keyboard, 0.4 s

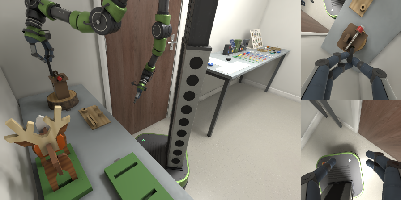R -85 660 1084, -32 95 -2, 16 7 98, 70, tips 0 -44 145, 12 43 146, -12 43 146. L -514 255 768, 8 99 7, -34 10 -93, 0, tips 0 9 144, 12 -12 147, -12 -1 143. Base. Camera 1312, 3 52 85, 100 -5 0

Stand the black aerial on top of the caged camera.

L> f6 s1 thumb 0 2 1 index 0 1 0
